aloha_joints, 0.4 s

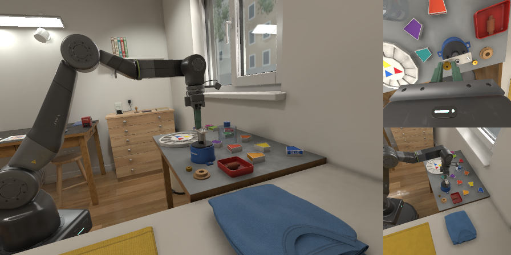R joints -32 39 51 0 90 20, 596 263 137, 0 0 -100, 22 -98 0, 21. Torso joints 245. Camera 652 -452 280, -11 97 -21, 99 10 -8
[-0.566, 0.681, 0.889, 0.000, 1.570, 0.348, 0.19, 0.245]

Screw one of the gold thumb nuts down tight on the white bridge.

[-0.565, 0.682, 0.888, 0.001, 1.572, 1.225, 0.00, 0.245]
